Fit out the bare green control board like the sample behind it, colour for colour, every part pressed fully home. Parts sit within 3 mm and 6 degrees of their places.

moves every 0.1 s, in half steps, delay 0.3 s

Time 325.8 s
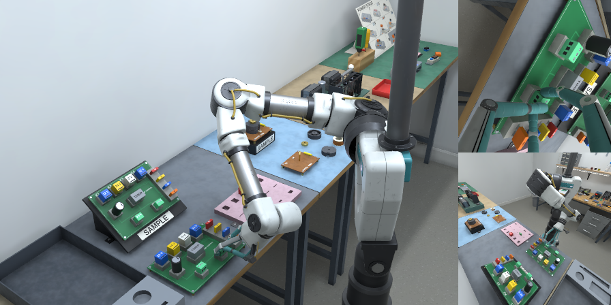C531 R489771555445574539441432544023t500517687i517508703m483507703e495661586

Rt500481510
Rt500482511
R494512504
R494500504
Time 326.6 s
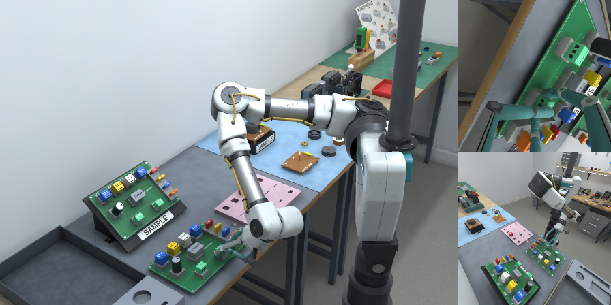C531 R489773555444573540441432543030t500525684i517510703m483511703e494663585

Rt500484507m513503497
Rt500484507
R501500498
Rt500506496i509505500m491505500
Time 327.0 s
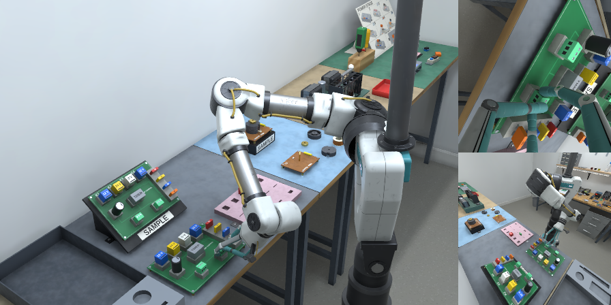C531 R488770555445574539440433544021t500516689i517505703m483505703e495660587

Rt500518489i511506500m489506500
Ri512506500m488506500
Ri505505499m495504499
Rt500502498i499503498m501503498
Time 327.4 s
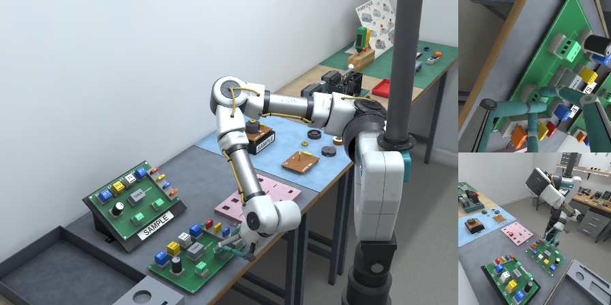C531 R488770555445574539440433544027t500516688i520507702m479508703e495660587

Ri497502498m503502497
Rm503501498
Ri499501499
hold
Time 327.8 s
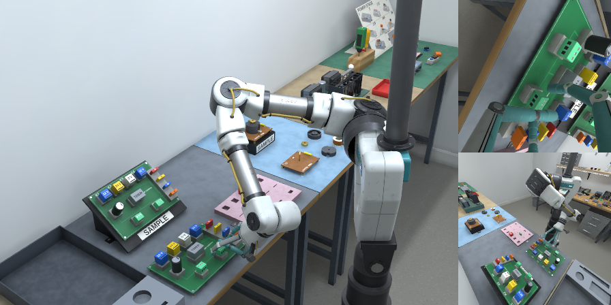C531 R488770555445574539440433544048t500532678i526513701m474514701e495660587

hold
R501484498
R501468498
R501448498
R503438499
R502440496
R502450496
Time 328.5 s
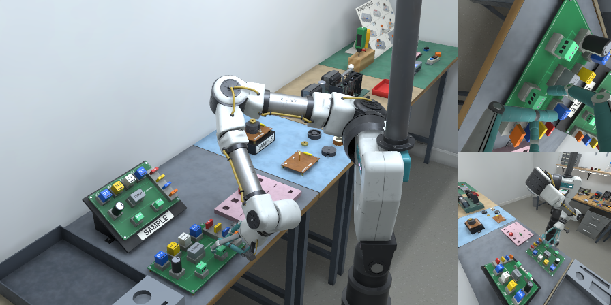C531 R488767555445574539440433544047t500532678i525514700m475514700e496656589

R501470498
hold
R503496499
hold
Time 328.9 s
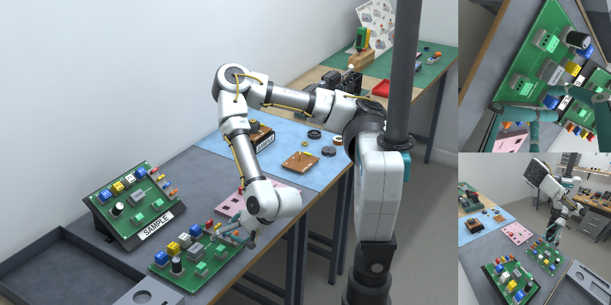C531 R488758555445574539440433544047t500532678i525514700m475514700e497651591

R502498496
hold
Rt500505504i496499503m504498503
Rt500524504i488497508m511493508
Rt500538498i484497512m516490511
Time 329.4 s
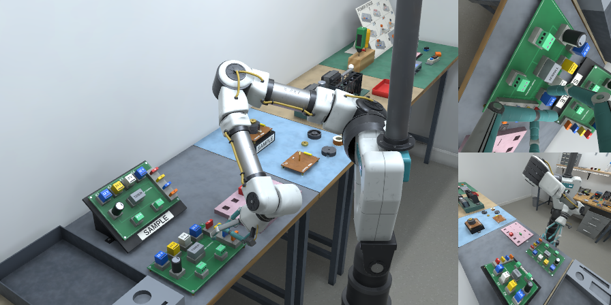C531 R488756555445574539440433544047t500532678i525514700m475514700e498650591

Rt500537490i473490507m519488508
Ri483494503m516490503
Rt500508495i492497500m510494500
Rt500503498i498500500m504499500
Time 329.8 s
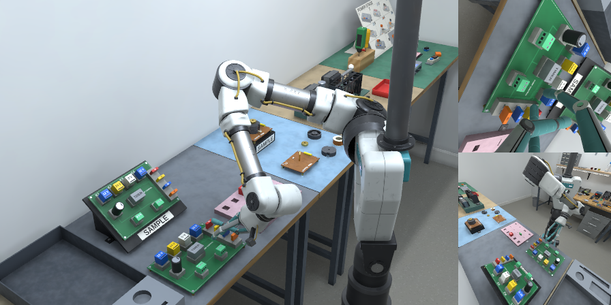C531 R488756555445574539440433544052t500564682i513513712m486507711e498650591

Rt500491507i495496495m505499495
Rt500470518i501496479m499503480
Rt500441524i504495454m492508453
Rt500441517i514501447m485513443
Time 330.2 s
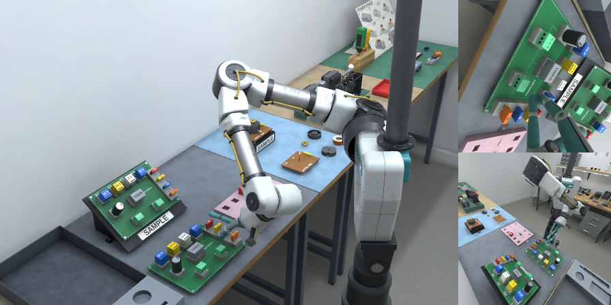C531 R488756555445574539440433544045t500576676i500508712m499497711e498650591

Rt500463506i513502462
Rt500475507i505504480m494509482
Rt500489501i505503494m498503495
Rt500493501i502501494m499501498
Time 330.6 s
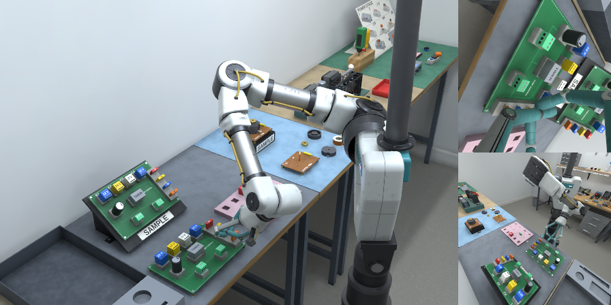C531 R488756555445574539440433544017t500522695i511504662m489502657e498650591

R503498499498500499500i501500495
R504492506492500489500
R503488517483500476500
R506486532473500460500
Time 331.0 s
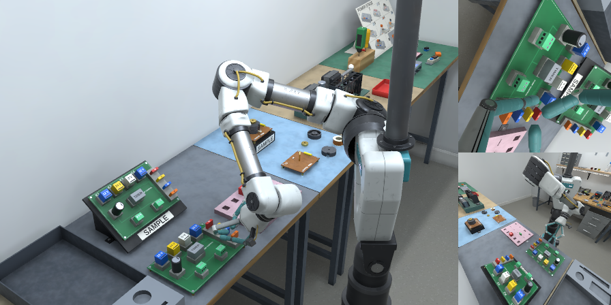C531 R488756555445574539440433544009t500501700i514508647m487508646e498650591

R509488545465500449500
R509488549461500445500
R510492552457500443500
R511496550457500443500
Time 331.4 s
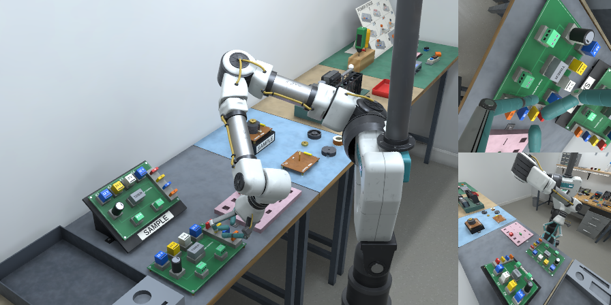C531 R490756558459586530431449550008t500501700i514508646m487508646e501648606

R509500549459500444500
R505506543463500448500e569566599
R505516536469500455500e553562569
R504528524476500468500e531554540
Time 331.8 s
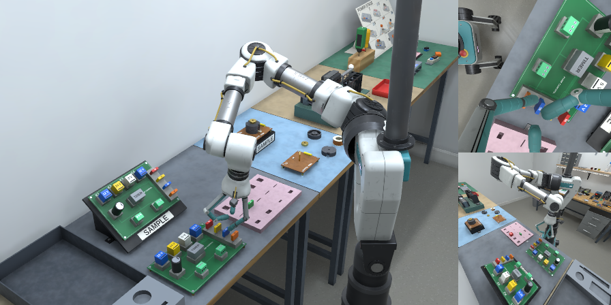C531 R494756566492599506420490559008t500501700i514508646m487508646e516654641

R505536513484498479500e516542521
R504528504e506530510
R503512499e503514504
hold
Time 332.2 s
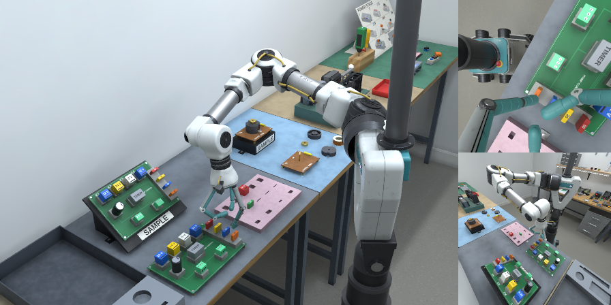C531 R496759571517598487421522558008t500501700i514508646m487508646e526665655

R501498498
hold
hold
R501502498501500498500
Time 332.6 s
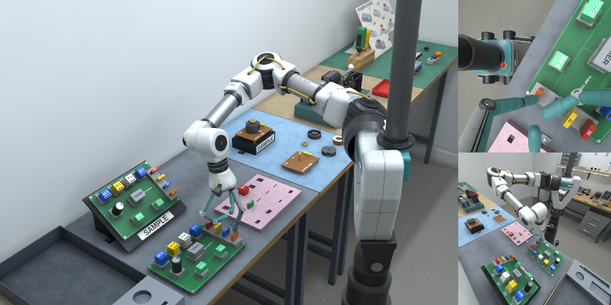C531 R497762572520597485422525557008t500501700i514508646m487508646e527668656

R501504498
R501508498
R501508498
R501510498
R501512498
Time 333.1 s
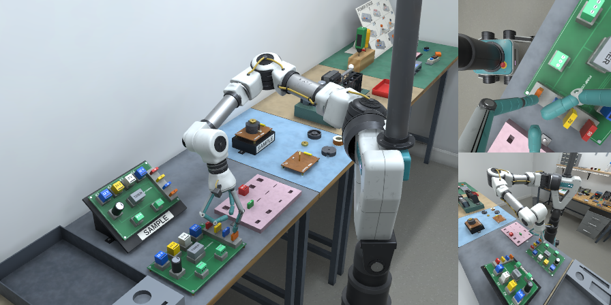C531 R496763572521597485422526557008t500501700i514508646m487508646e526668655

R501522498t500499500
R501532498
R500542500
R500548500
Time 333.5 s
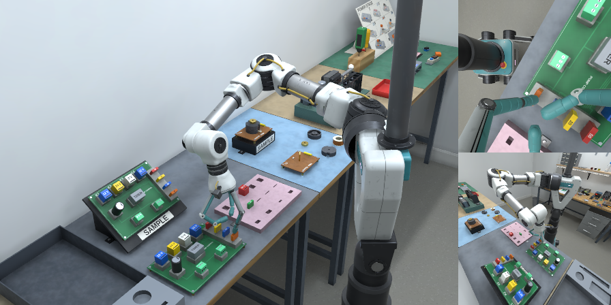C531 R496764572521597485422526557008t500501699i514508646m487508646e526669655

R500542500t500499502
Rt500498503
Rt500498504
R499536502t500498505
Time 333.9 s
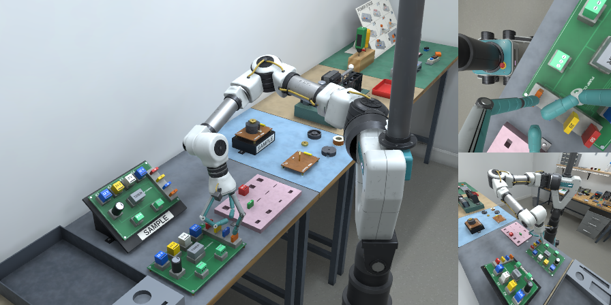C531 R497766572521597484422526556009t500501697i514508646m487508646e526670655

R500524500
R500508500t500498505
R500492500
R501478498t500498503e508486506
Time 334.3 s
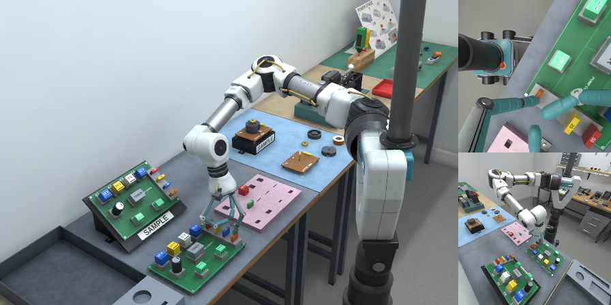C531 R497766572521597484422526556009t500502698i514508646m487508646e526671655

R504478497t500498502e508488506
Rt500500499e508486506
Rt500501498
Rt500501498
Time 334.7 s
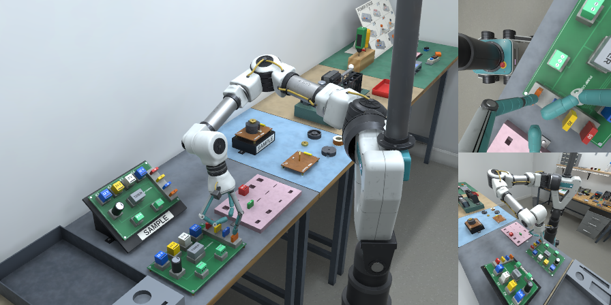C531 R496764572521597485422526557008t500499702i514508646m487508646e526670655

hold
R500496500
R487492509
R473490518
R466494523
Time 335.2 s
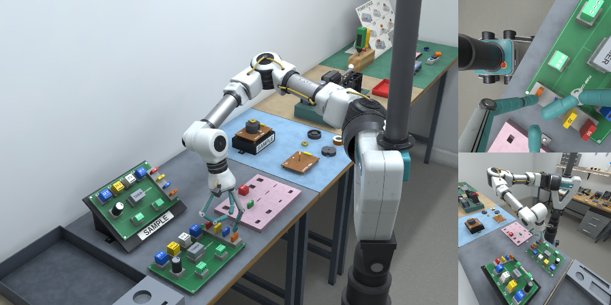C531 R496762572521597485422526557008t500500700i514508646m487508646e526668655

R470502521
R482504513
R493502505
R500498500500500500500
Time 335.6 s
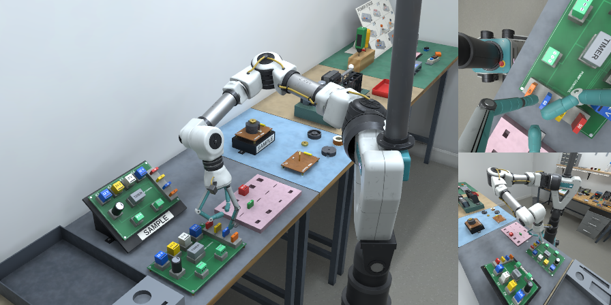C531 R493761575521597485422526557008t500500700i514508646m487508646e527668656

hold
hold
R501504498
R501510498
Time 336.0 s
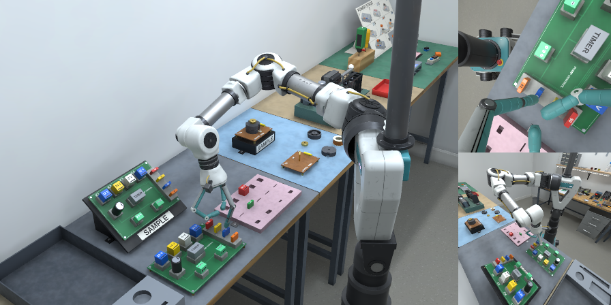C531 R490762577521597485422526557008t500500700i514508646m487508646e527668656

R501512498
R504510497
R504510497
R504514497
R501524498
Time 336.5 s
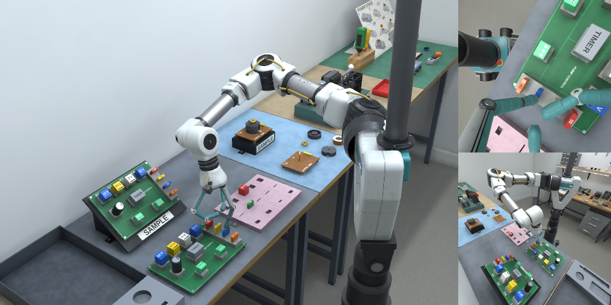C531 R490763577521597485422526557008t500500700i514508646m487508646e527669656

R500534500
R500544500
R502546501t500499501
R502544501
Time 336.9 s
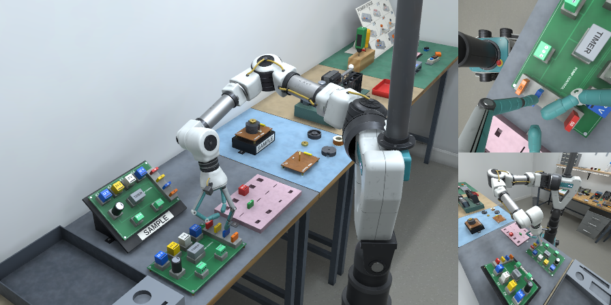C531 R490764576521597484422526557008t500500699i514508646m487508646e526670656

R500544500t500499502
Rt500500502
R500540500t500501502
R499526502
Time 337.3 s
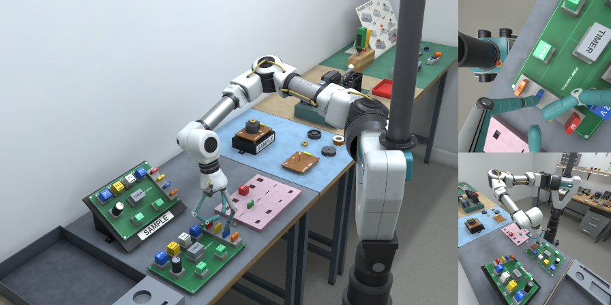C531 R490766576521596484422526556009t500502697i514508646m487508646e526671656

R499510502t500500504
R499492502e506492505
R502478501t500498504e510482507
R503478499t500497503
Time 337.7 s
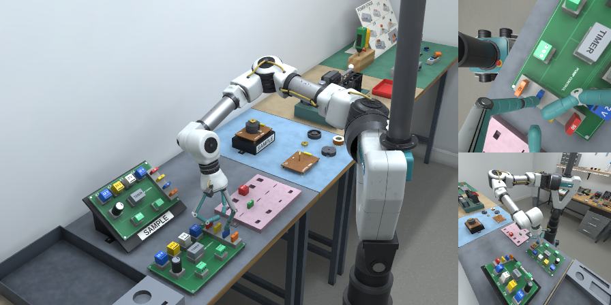C531 R490766576521596484422526556009t500502697i514508646m487508646e526671656

Rt500498501
Rt500500499
Rt500501498
hold
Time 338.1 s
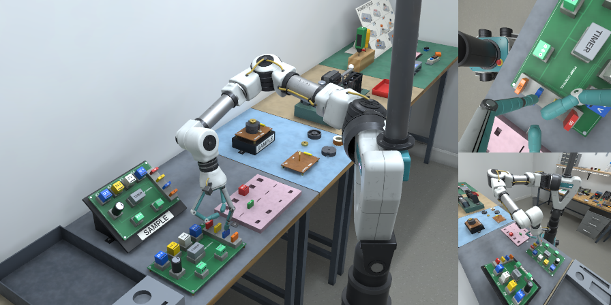C531 R490763577521597485422526557008t500499702i514508646m487508646e527669656

R500496500
R489492508
R473488518
R466492523
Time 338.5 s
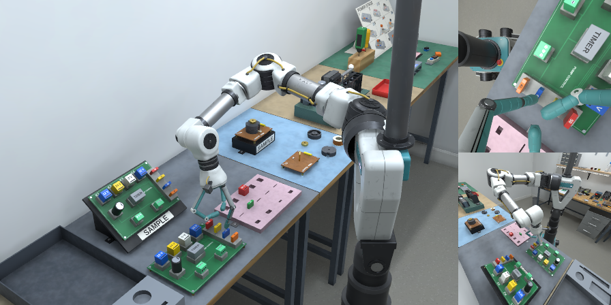C531 R490763577521597485422526557008t500500700i514508646m487508646e527669656

R469500522
R481504515
hold
hold
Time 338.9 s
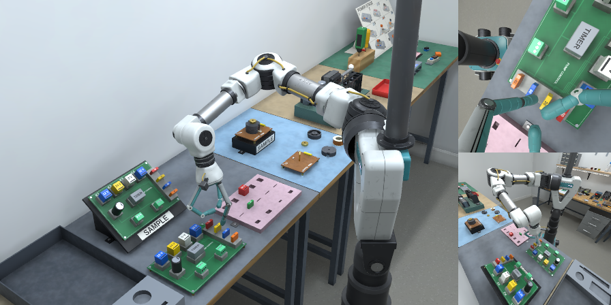C531 R486761580521597485422526557008t500500700i514508646m487508646e527668656

hold
R501504498
R499508497
R499512497
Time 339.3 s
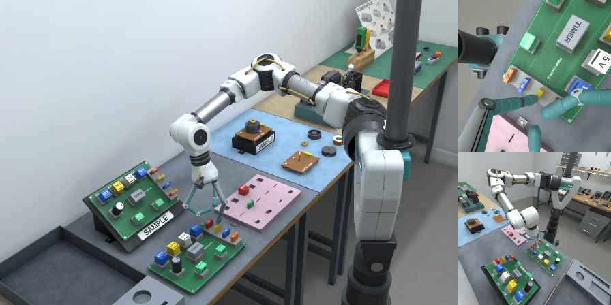C531 R484762582521597485422526557008t500500700i514508646m487508646e527669656

R502510496499500502500
R504510497
R503514499
R501524498
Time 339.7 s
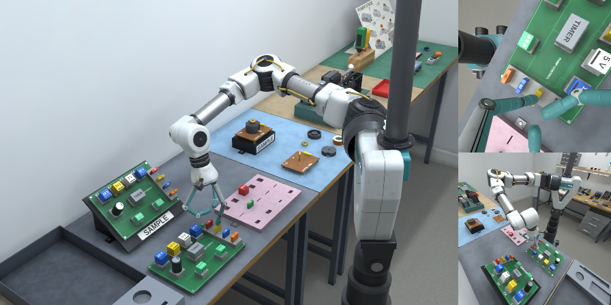C531 R483764582521597485422526557008t500500700i514508646m487508646e526670656

R500534500t500501500
R502544501
R502550501
R500544500t500501501
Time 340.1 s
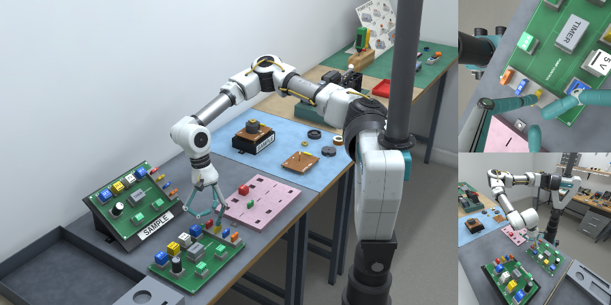C531 R483765581520597484422526556008t500500699i514508646m487508646e526671656

R500544500t500502501
Rt500500503
R500540500t500500504
R499526502
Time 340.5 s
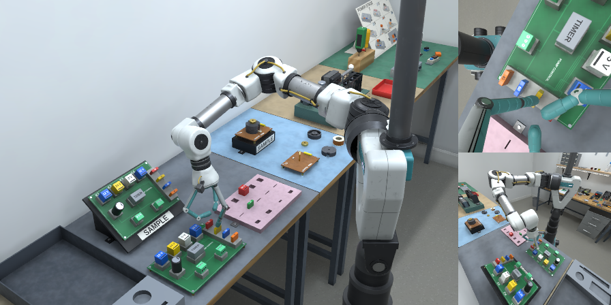C531 R484766581521596484422526556009t500501697i514508646m487508646e526672655

R499512502t500500504e504496504
R500494500
R503480499t500500503
R504480497
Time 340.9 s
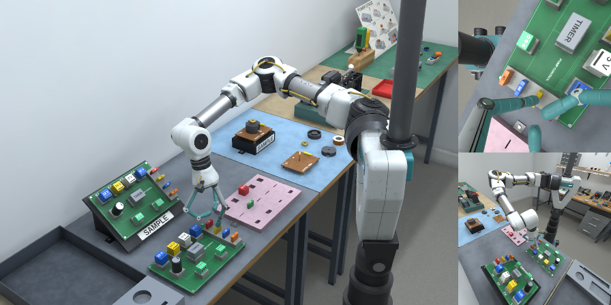C531 R483765581520597484422526556009t500501698i514508646m487508646e526672656

R505482498t500500499
hold
Rt500499498
hold
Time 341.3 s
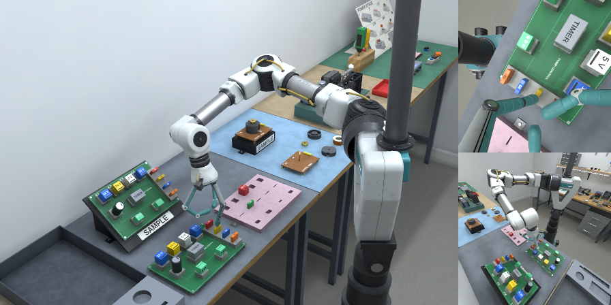C531 R483763582521597484422526556009t500501702i514508646m487508646e526670656

R498496499
R487492509
R473488518
R466494523501500498500
R470500521
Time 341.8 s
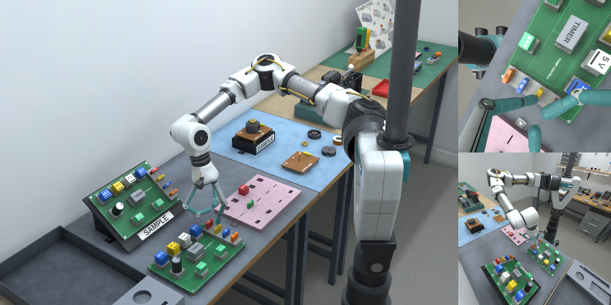C531 R483762582520597484422526556008t500500700i514508646m487508646e527669656

R482504513
R493502505502500501500
hold
hold
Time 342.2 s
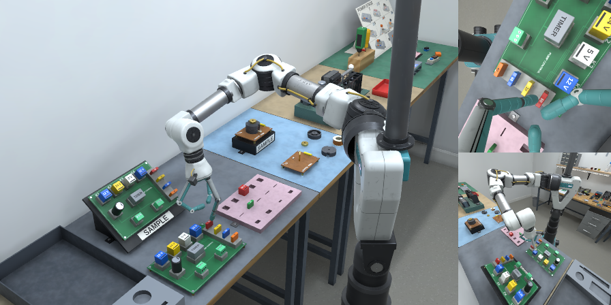C531 R478762586521596484422526557008t500500700i514508646m487508646e526670655

hold
R501502498
R501506498
R501510498
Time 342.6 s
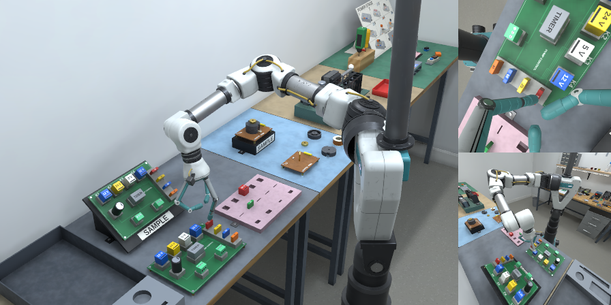C531 R477762587521597485422526557008t500500700i514508646m487508646e526670655

R501510498
R501510498
R503514499
R501524498
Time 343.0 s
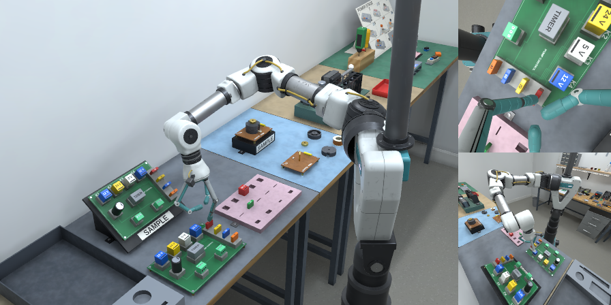C531 R477764587521597485422526557008t500500700i514508646m487508646e526670655

R503534499
R501544498t500501501
R500550500
R500544500t500501502
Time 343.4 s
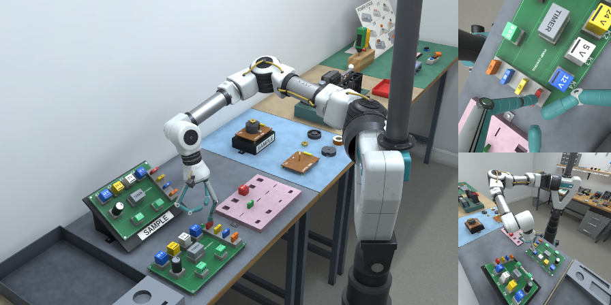C531 R477764586521597485422526557009t500499699i514508646m487508646e525671655

hold
Rt500502502
R499542502
R499528502e500504500
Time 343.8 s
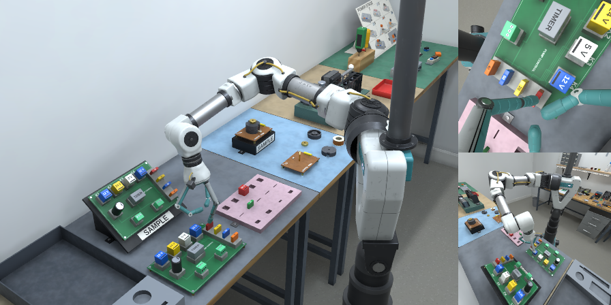C531 R477766586521597484422526557009t500501698i514508646m487508646e525672655

R499512502t500502503
R500494500t500501503
R502480501t500501503
R503480499
